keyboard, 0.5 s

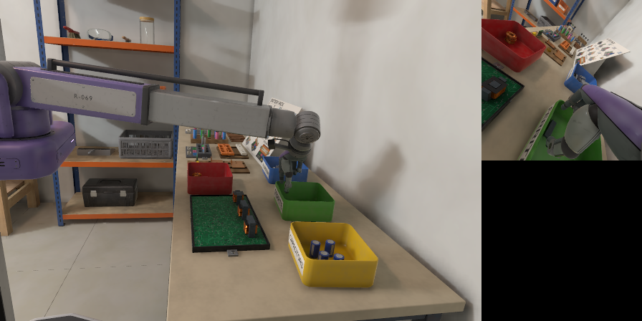R 157 340 919, 0 100 0, -8 0 100, 33, tips 15 12 122, 15 85 123, 7 34 78, -8 29 71, -18 31 63. Base. Camera 417, 2 28 96, 100 -6 0

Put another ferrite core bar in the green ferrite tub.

> a84 r15 s73 q4 x1 index 0 -4 0 middle 0 2 5 ring 0 0 2 little 0 1 2
